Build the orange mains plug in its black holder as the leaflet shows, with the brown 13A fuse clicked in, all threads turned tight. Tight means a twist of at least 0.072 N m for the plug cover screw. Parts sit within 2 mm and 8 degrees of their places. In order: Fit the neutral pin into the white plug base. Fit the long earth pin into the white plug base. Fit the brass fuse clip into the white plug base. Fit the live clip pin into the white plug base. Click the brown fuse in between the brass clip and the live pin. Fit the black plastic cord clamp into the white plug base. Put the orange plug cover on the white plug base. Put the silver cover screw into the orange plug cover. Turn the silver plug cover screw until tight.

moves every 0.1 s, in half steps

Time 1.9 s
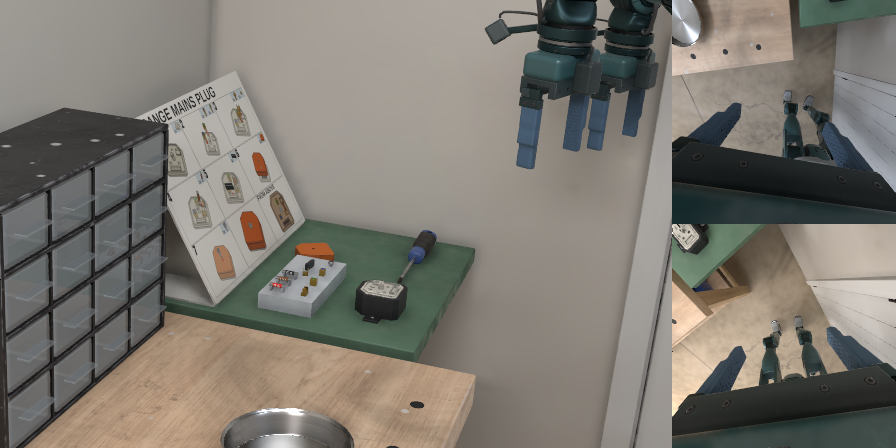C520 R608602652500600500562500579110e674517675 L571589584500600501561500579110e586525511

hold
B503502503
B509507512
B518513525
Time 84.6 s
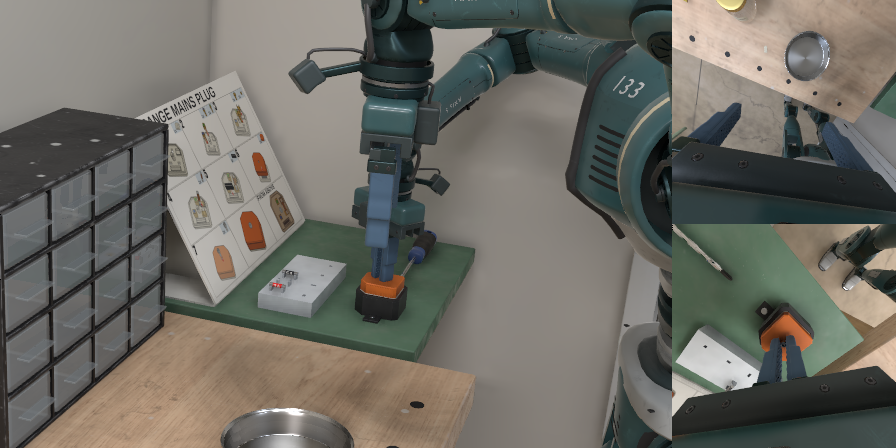C520 R528661647500600500556500417008e579575695 L517589512500600501512500599110e567524457

R500502502500610502500e500500500
R500502502500610500500
R500502500500608500500
R500502500500610500500
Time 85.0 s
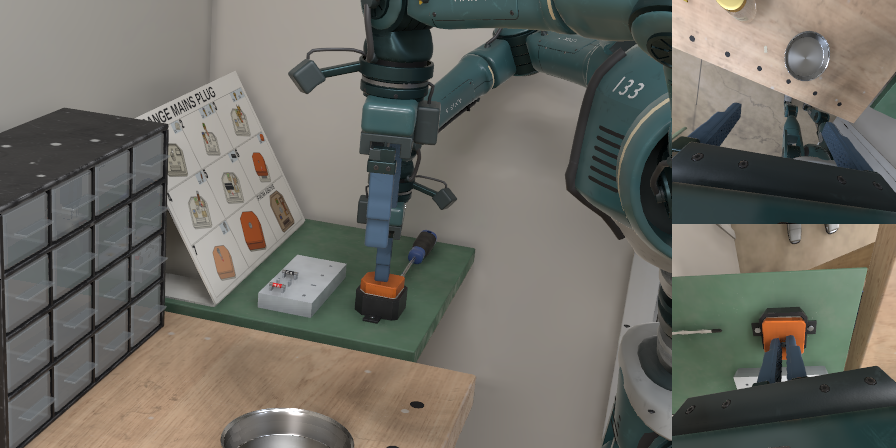C520 R528661647500600500478500402008e579575695 L517589512500600501512500599110e567525457

R500502500500610500500
R500502502500610500500e500502500
R500502502500608502500
R500502500500608502500
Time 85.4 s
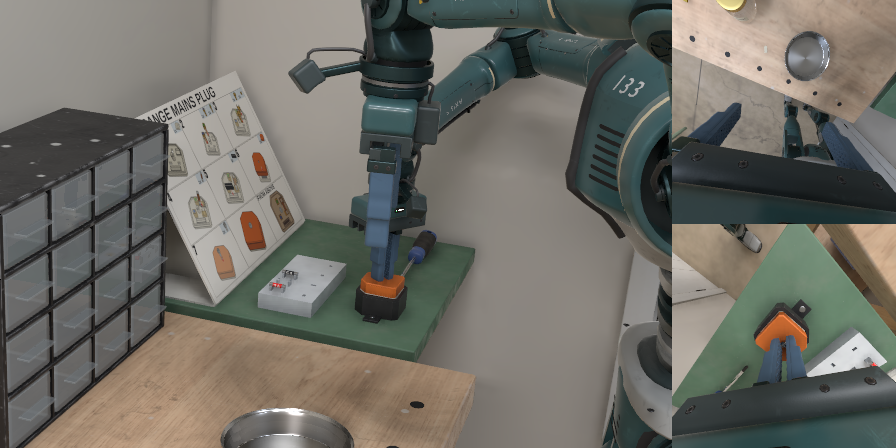C520 R528661647500600500414500449008e580576695 L517589512500600501512500599110e567524457

R500502500498610500500
R500502500498608500500e500502500
R500502502500610500500
R500502502500604500510
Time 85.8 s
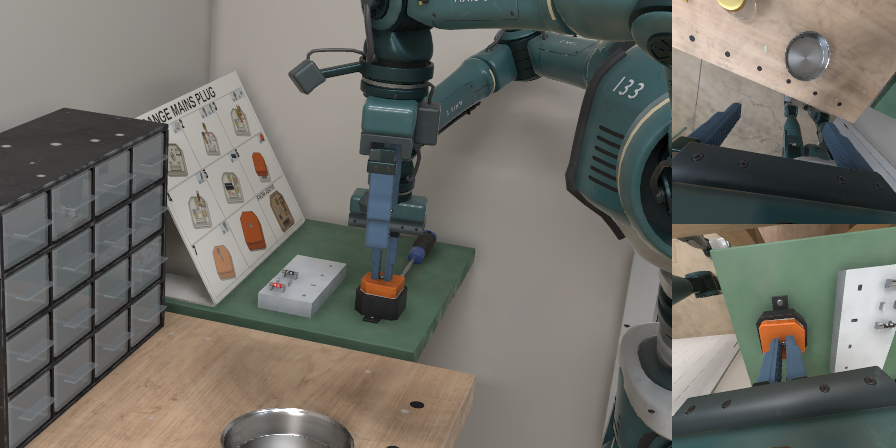C520 R528661647500600500404500527008e580578695 L517589512500600501512499599110e567525457

R500502502500564500507
R500502502500524500500
hold
hold
R500498498
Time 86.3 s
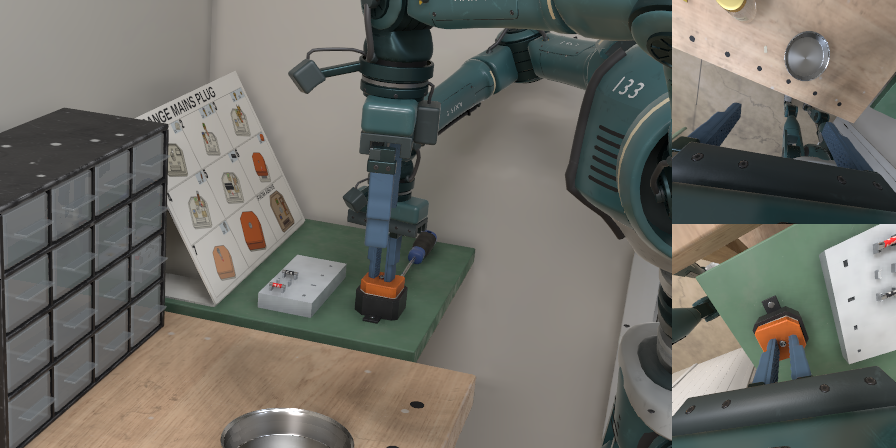C520 R528661648500600500411500546015e581578695 L517589512500600501512500599110e567525457

R500496498500490500500
R500496498500454500500
R500498500500414500500e498490500
R500498500500392500500
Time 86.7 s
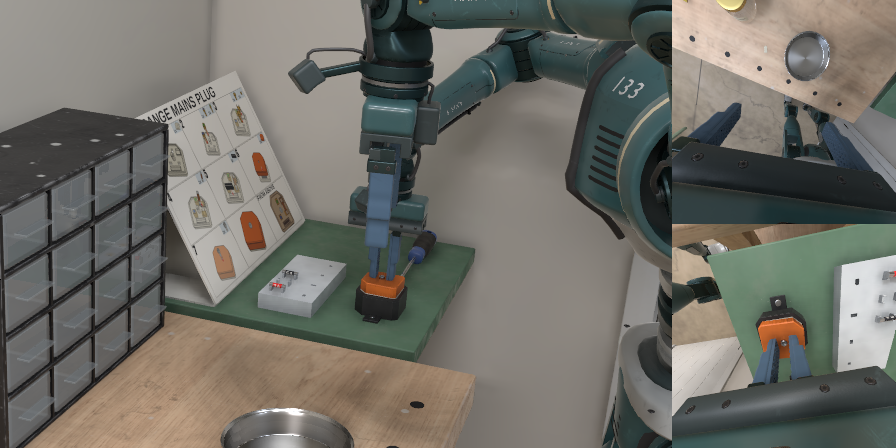C520 R529660648500600500401500515015e581577695 L517589512500600500512500599110e567525457

R500500500500388500500
R500500500502390500500
R500500500502390500500
R500500500500388500500e498490500
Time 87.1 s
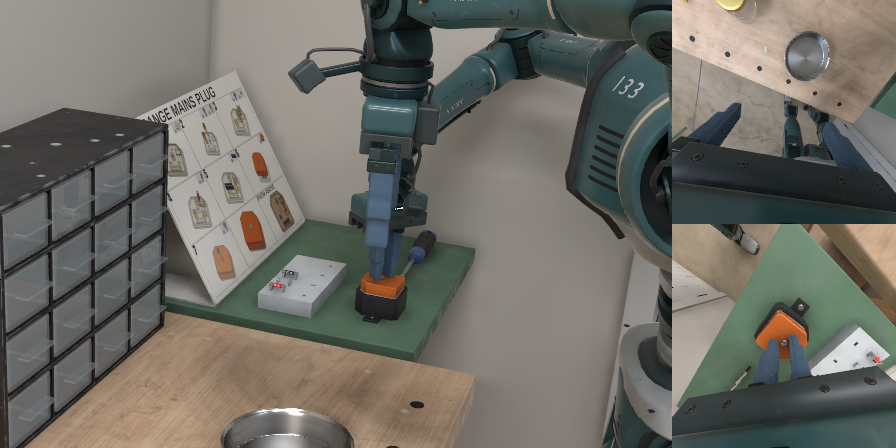C520 R528660648500600500422500437015e580577695 L517589512500600500512500599110e567525457

R500500500500390498500
R500500500500390500500
R500500500502390500500
R500500500502388500500e494490498
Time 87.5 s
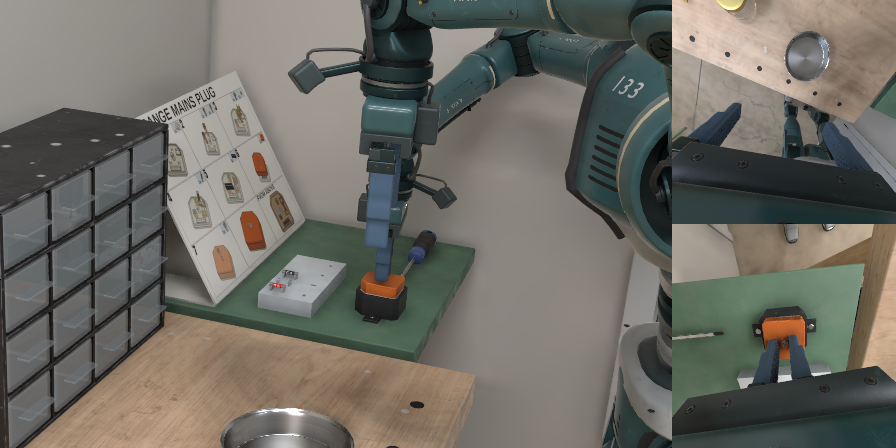C520 R529660648500600500493500400015e580576695 L517589512500600500512500599110e567525457

R500500500500390500500
R500500500500390500500
R500502500500390498500
R500500500502390498500
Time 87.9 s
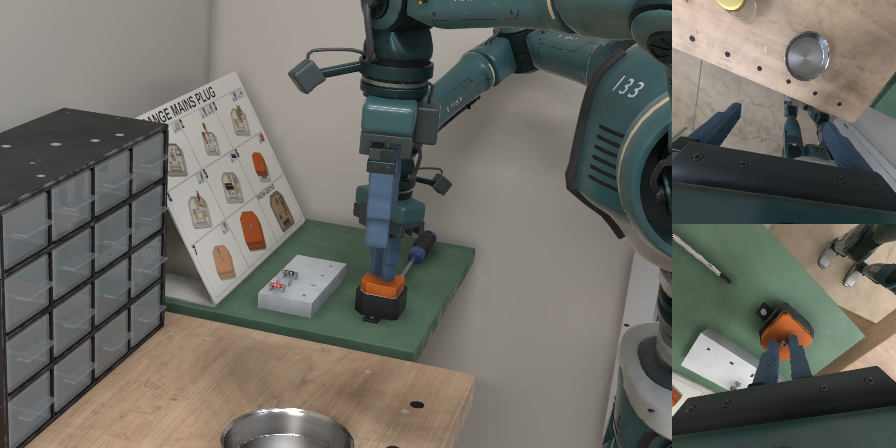C520 R529660648500600500568500427015e579574695 L517589512500600500512500599110e567524457

R500500500500390500500e498492500
R500500500500390500500
R500500500500390500500
R500500500502390500500
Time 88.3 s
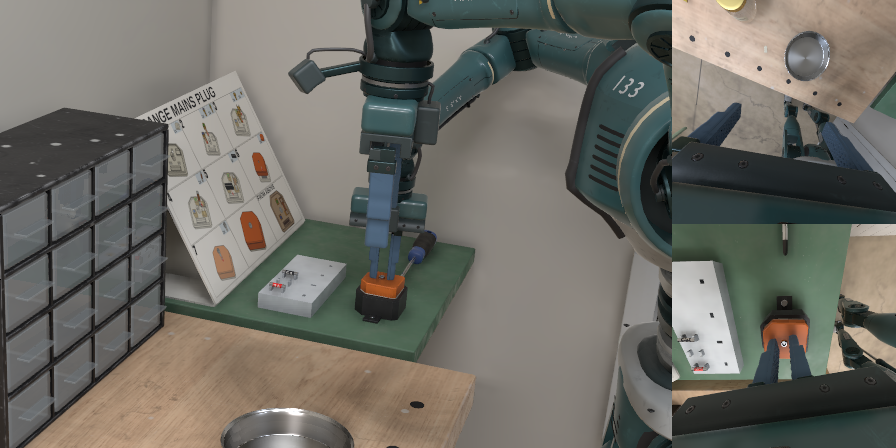C520 R528660648500600500600500500015e579573695 L517589512500600501512500599110e567524457

R500500500500390500500e496492500
R500500500500388498500
R500500500502390500500
R500500500502390500500
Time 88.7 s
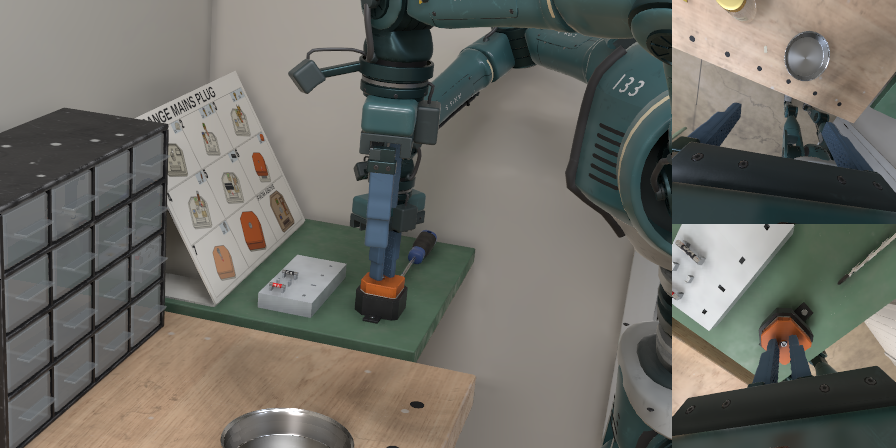C520 R528660648500600500568500573015e578572695 L517589512500600501512500599110e567524457

R500500500500390500500e496490496
R500500500500390498500
R500500500502390500500
R500500500502390500500
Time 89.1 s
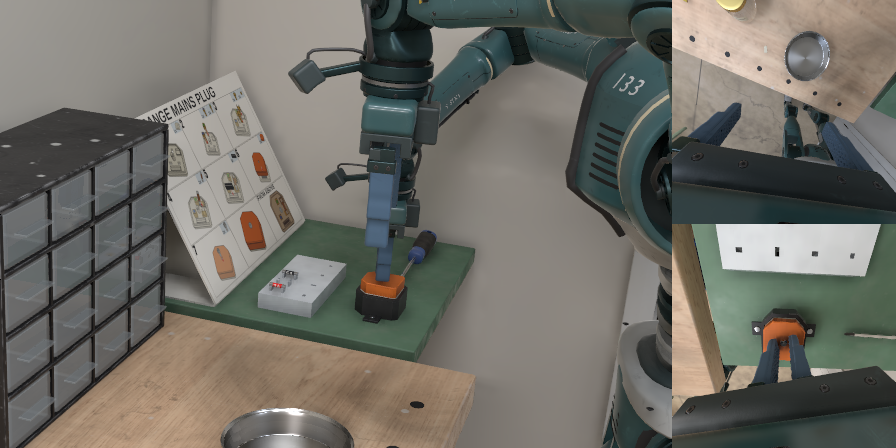C520 R529660648500600500494500600015e578571694 L516589512500600501512500599110e567524457

R500500500500396500500
R500500500500436500500
hold
hold
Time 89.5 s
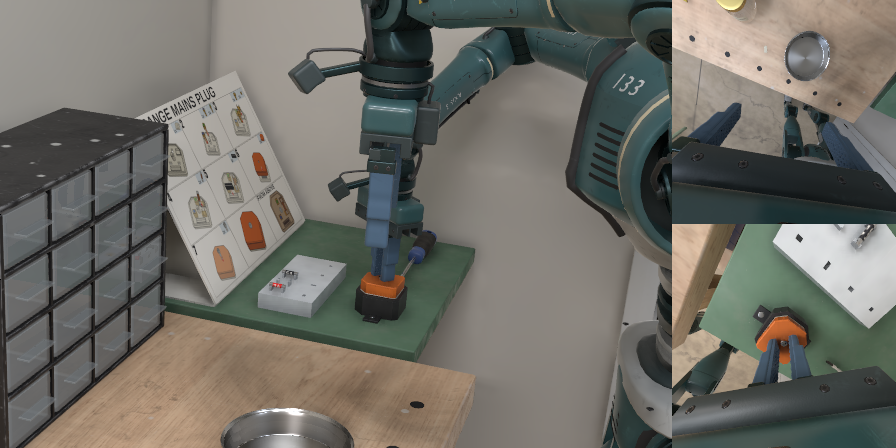C520 R529660648499600500447500585015e578571694 L517589512500600500512500599110e567524457

hold
R500502498
R498504498500500500485
R498504500
R500502500
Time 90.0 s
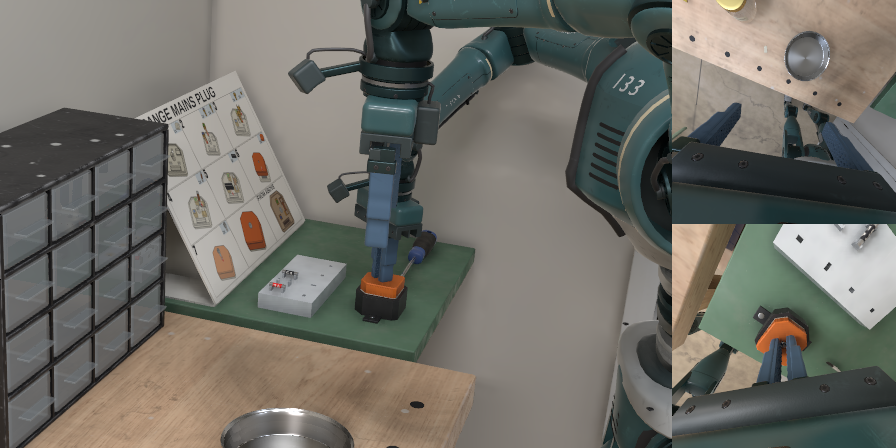C520 R528661647499600500447500585008e577571694 L517589512500600501512500599110e567524457

hold
hold
hold
R500504500500508498500
R500504500500544498500e496496498
